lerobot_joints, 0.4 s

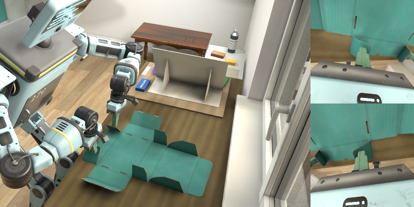R joints 93 38 -74 123 72 -88 80, 407 -99 61, 0 21 -98, -1 -98 -21, 0. L joints 105 39 -87 122 78 -79 82, 406 97 63, -1 -20 -98, -1 -98 20, 0. Torso joints 355. Base. Camera 951 -975 1002, -26 79 -56, 93 35 7
{"right_j1.pos": 92.6, "right_j2.pos": 38.4, "right_j3.pos": -73.6, "right_j4.pos": 122.8, "right_j5.pos": 72.4, "right_j6.pos": -88.3, "right_j7.pos": 80.2, "right_grip.pos": 0, "left_j1.pos": 105.3, "left_j2.pos": 39.2, "left_j3.pos": -87.5, "left_j4.pos": 122.1, "left_j5.pos": 78.2, "left_j6.pos": -78.8, "left_j7.pos": 81.8, "left_grip.pos": 0, "t1.pos": 354.8, "forward.pos": 0.0, "left.pos": 0.0, "turn_left.pos": 0.0}

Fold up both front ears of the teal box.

{"right_j1.pos": 88.2, "right_j2.pos": 35.5, "right_j3.pos": -75.8, "right_j4.pos": 119.3, "right_j5.pos": 67.0, "right_j6.pos": -82.7, "right_j7.pos": 79.3, "right_grip.pos": 0, "left_j1.pos": 101.5, "left_j2.pos": 36.1, "left_j3.pos": -90.4, "left_j4.pos": 118.7, "left_j5.pos": 73.2, "left_j6.pos": -72.6, "left_j7.pos": 82.1, "left_grip.pos": 0, "t1.pos": 353.4, "forward.pos": 0.2, "left.pos": 0.0, "turn_left.pos": 0.0}
